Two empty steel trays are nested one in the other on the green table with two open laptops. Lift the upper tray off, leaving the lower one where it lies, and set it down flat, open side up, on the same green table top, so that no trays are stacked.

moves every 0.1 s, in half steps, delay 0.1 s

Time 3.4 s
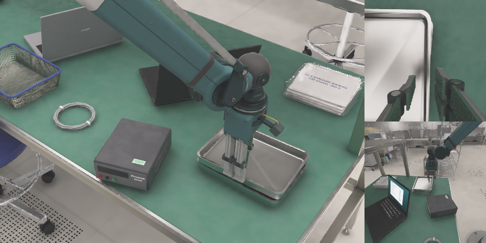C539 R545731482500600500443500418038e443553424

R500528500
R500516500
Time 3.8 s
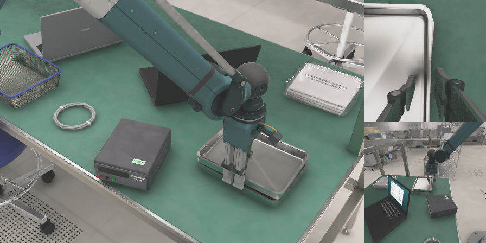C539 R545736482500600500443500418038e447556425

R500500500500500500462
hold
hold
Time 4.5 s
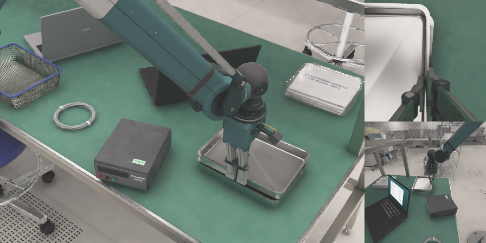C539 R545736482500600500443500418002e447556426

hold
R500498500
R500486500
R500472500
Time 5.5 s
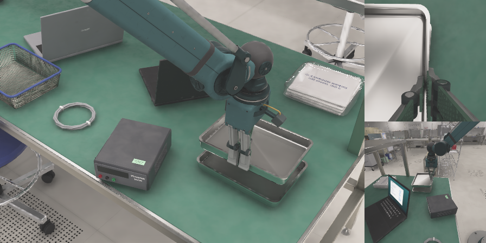C539 R545721482499600499443499418003e440550422

hold
R500498500502500498500
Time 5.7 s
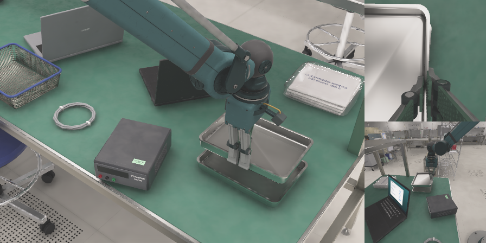C539 R545721482499600499443499418003e439549422

R503498505
R517498526
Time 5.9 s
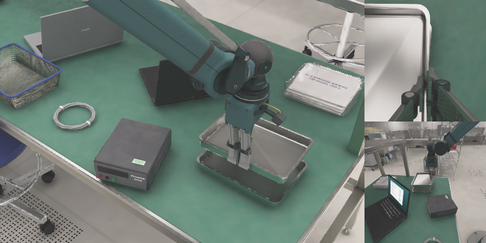C539 R545721482499600499443499418003e439549422

R533498549502500498500
R548498566502502498500
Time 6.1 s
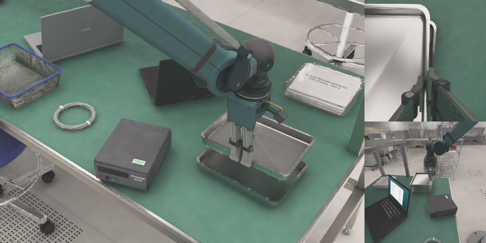C539 R547721486499600500443499418003e440550423

R554498578
R557500584503502496500
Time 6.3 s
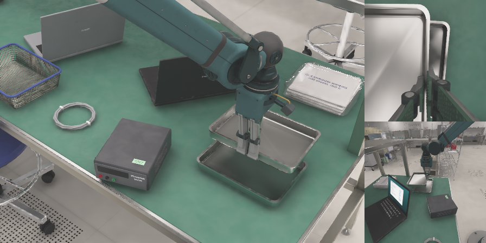C539 R553721494499600499442498418003e444554426

R559498587
R561498587505502495500
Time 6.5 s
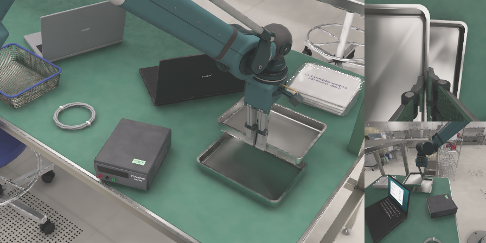C539 R560721503499600498442498419003e448560431

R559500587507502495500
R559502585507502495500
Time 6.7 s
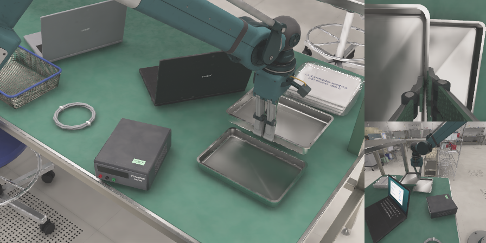C539 R566721513499600498441498419003e452566437

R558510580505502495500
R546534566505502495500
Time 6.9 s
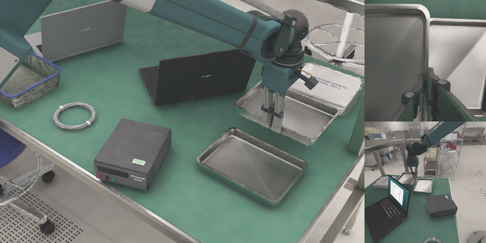C539 R573722522498600499440498420003e456573441

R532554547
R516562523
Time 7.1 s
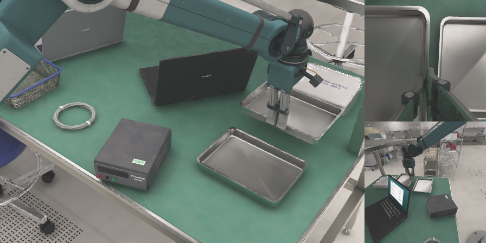C539 R578726529499600499440499420000e461580446

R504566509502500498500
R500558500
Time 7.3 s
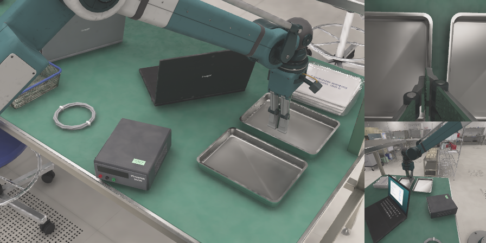C539 R579733531500600500440500420000e463585448

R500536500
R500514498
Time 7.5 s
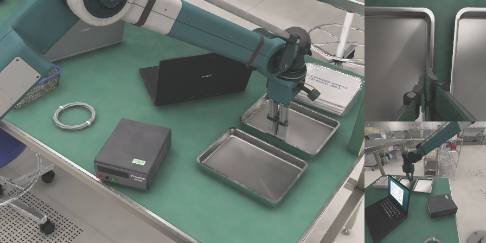C539 R579738531500600500440500420000e465589450

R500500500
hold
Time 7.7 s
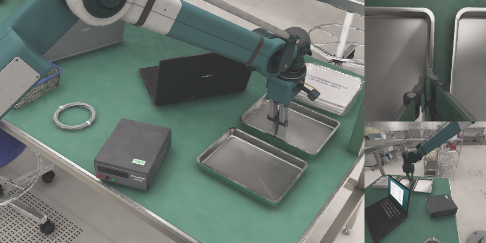C539 R579738531500600500440500420000e465589450

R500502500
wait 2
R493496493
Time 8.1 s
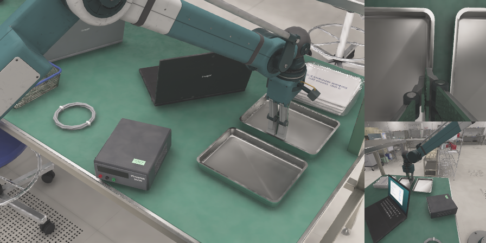C539 R579738531500600500440500420000e465589450

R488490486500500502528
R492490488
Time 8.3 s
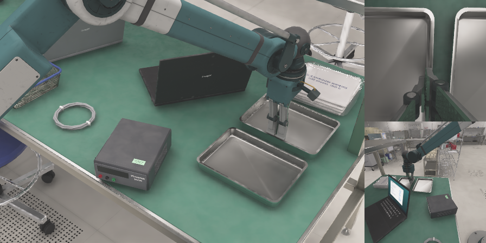C539 R579738530500600500440500420000e464588449

R499496496
R500500500498500500500
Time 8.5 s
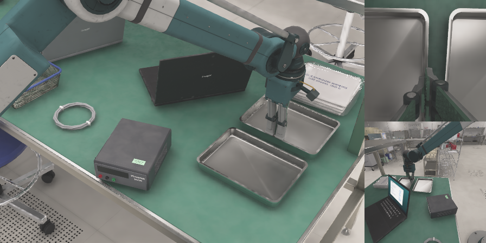C539 R578737529500600500440500420000e464586448

hold
hold
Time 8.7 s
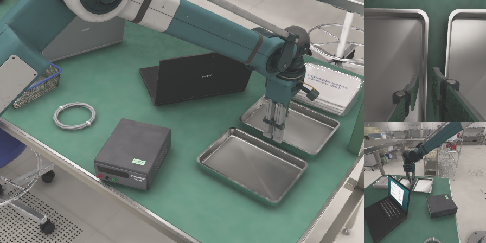C539 R578737529500600500440500420028e464586448

R500502500
R500514500
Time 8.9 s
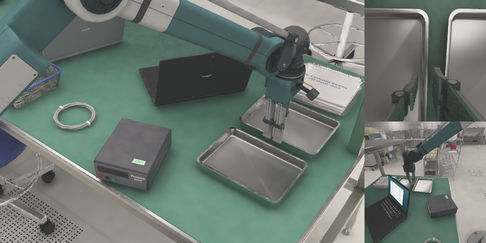C539 R578737529500600500440500420028e464586449

R500528500
R500530500
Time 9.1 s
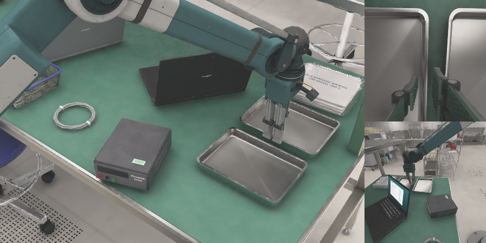C539 R578738529500600500440500420028e464587449

R500524500
R500516498
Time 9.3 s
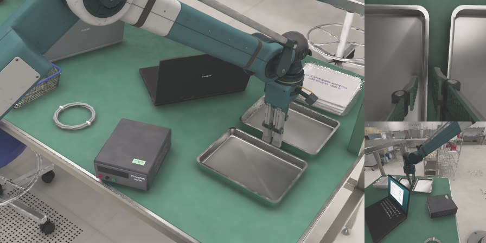C539 R578742529500600500440500420028e465589450

R500512500
hold
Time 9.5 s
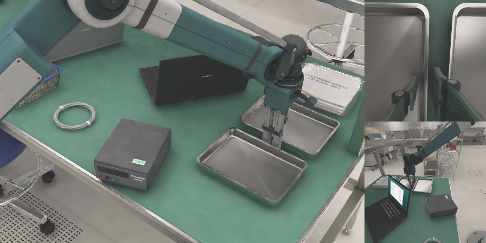C539 R578743529500600500440500420028e466590450

hold
R500502500500500500472
hold
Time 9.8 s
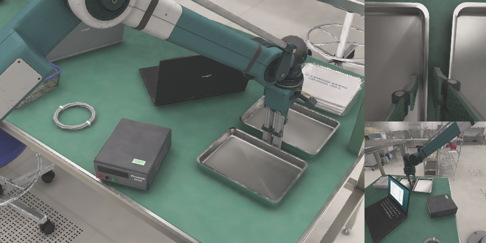C539 R578744529500600500440500420028e466590450

hold
hold
hold
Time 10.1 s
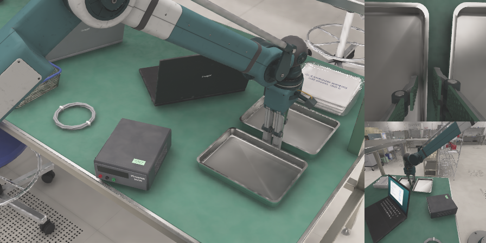C539 R578744529500600500440500420028e466590450

hold
hold
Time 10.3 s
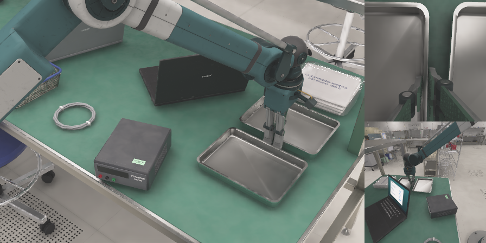C539 R578744529500600500440500420002e466590450

hold
R500494500
R500484500
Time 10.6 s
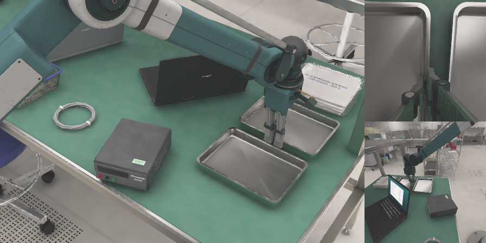C539 R578744529500600500440500420002e466590450

R500474502
R501466504
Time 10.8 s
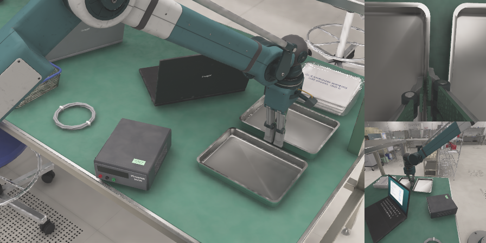C539 R578743529500600499440499420003e465589450

R503468505
R502480500
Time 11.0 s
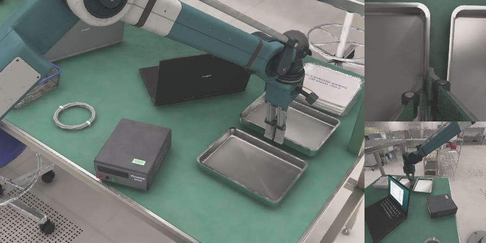C539 R578739529499600499440498420003e465588450

hold
hold
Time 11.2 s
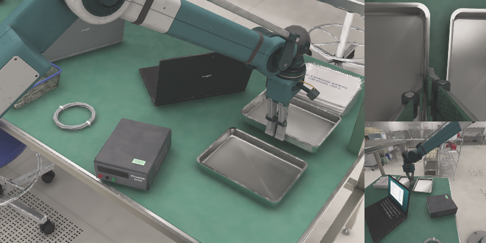C539 R578737529499600499440499420003e464587449

hold
R503510505502500498500
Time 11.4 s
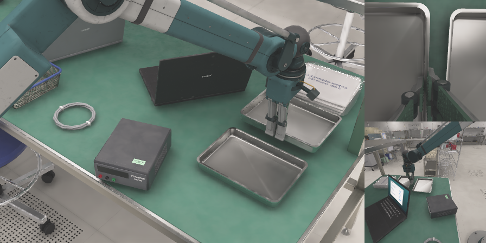C539 R578737529499600499440499420003e464587449

R506520509
R507526507
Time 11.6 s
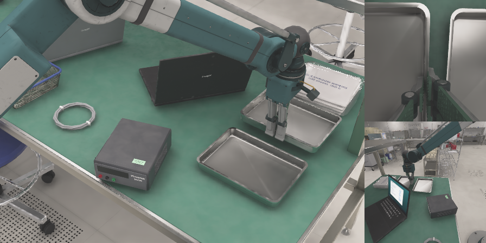C539 R578738530500600499440499420003e465588449

R504522503
R502518502
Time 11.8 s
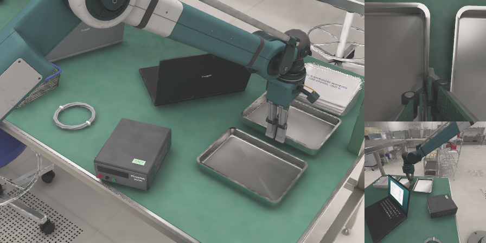C539 R579741531499600499440499420003e466591451

R500512500502500498500
R500506500
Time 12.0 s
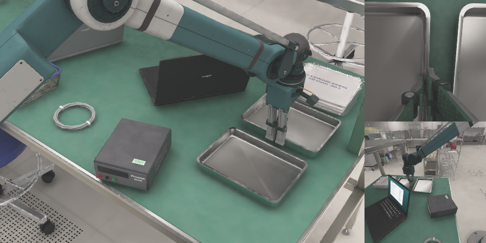C539 R579743531500600500440500420003e466591451

hold
hold
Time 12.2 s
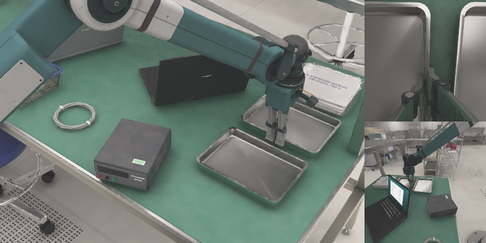C539 R579744531500600500440500420003e466591451

R500504500500500502528
hold
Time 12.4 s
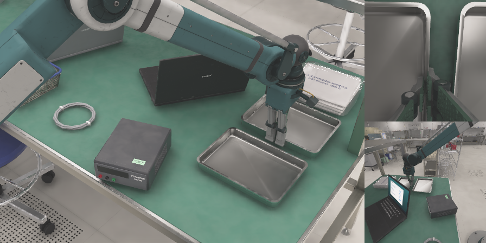C539 R579744531500600500440500420003e466592451

hold
R498504500500500500500
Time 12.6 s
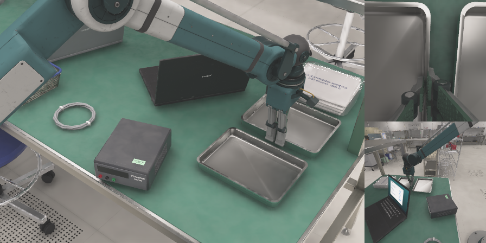C539 R579744531500600500440500420002e467592451

hold
hold
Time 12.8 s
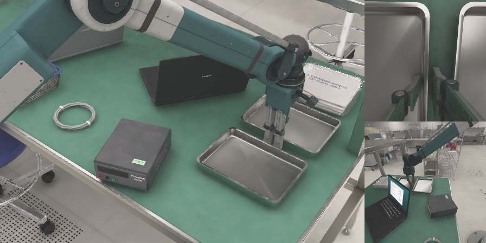C539 R579744531500600500440500420032e466592451

hold
hold
R502490502
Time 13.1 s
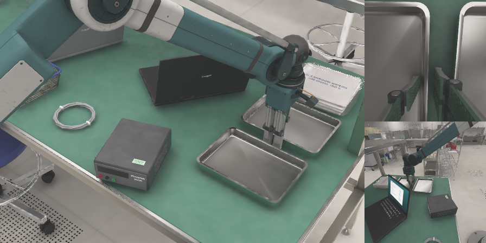C539 R579744531500600500440500420033e466592451

R500466500
R498440498500500500540
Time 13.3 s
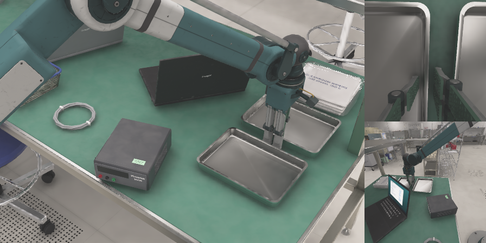C539 R579743531500600500440500420033e466591451

R495424493500500500540
R490418488500500500540
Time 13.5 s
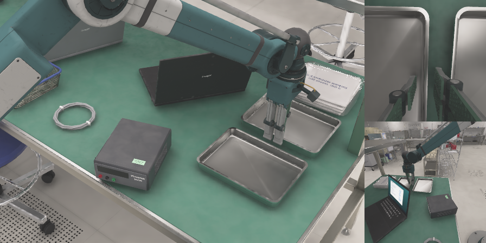C539 R579737531500600500440500420034e465588449

R484414479500500500540
R481420474500500500540
